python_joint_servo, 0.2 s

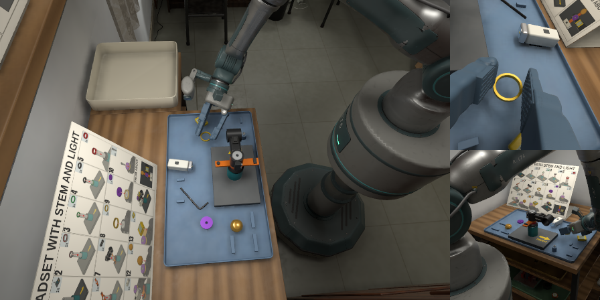R joints 8 62 98 81 56 19, 620 120 48, 19 80 -57, 98 -18 8, 33. Torso joints 263. Camera 464 571 801, 8 -48 -88, -98 -22 3
arm.servo_j([0.145, 1.077, 1.705, 1.414, 0.982, 0.335])
arm.gripper.move(0.033)
torso.move(0.263)

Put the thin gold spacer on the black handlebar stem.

arm.servo_j([0.145, 1.049, 1.721, 1.407, 0.984, 0.348])
arm.gripper.move(0.022)
